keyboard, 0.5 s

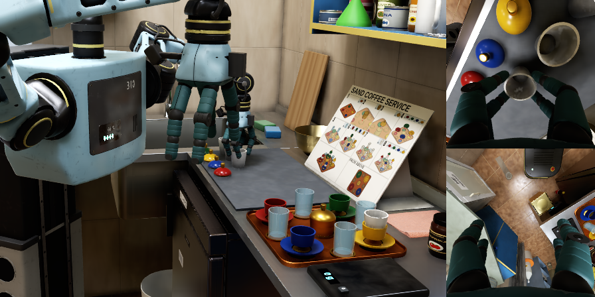R -19 191 732, 0 100 0, 37 0 93, 112, tips 19 -66 131, 19 66 131, -19 66 131, -19 -66 131. L 64 467 1666, 0 100 0, 62 0 79, 33, tips 19 24 131, 19 -25 131, -19 -24 131, -19 24 131. Base. Camera 526, 1 27 96, 100 -3 0

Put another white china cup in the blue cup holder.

L> d9 r49 s41 x15
